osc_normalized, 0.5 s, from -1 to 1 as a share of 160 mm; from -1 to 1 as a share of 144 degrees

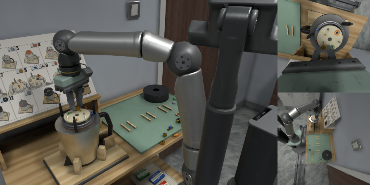R 420 240 236, 0 0 -100, -32 95 0, 23. Base. Camera -241 482 620, 70 -56 -45, -63 -78 0

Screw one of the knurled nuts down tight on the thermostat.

[0.000, 0.000, 0.000, 0.000, 0.000, -0.251, 1.00, 0.000, 0.000, 0.000]
